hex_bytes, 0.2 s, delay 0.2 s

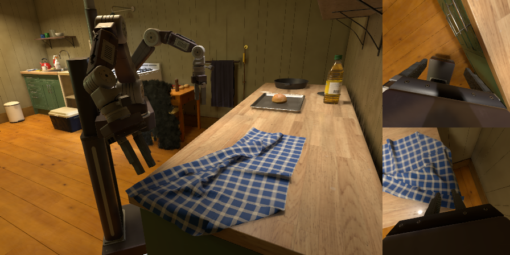R -142 314 549, 42 86 -28, -54 0 -84, 33. L 36 313 1269, 0 100 0, 28 0 -96, 110. Camera 1297, -2 35 94, 100 5 0

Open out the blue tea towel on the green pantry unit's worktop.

95868C7DD8287F57AFACF800800800800800800000
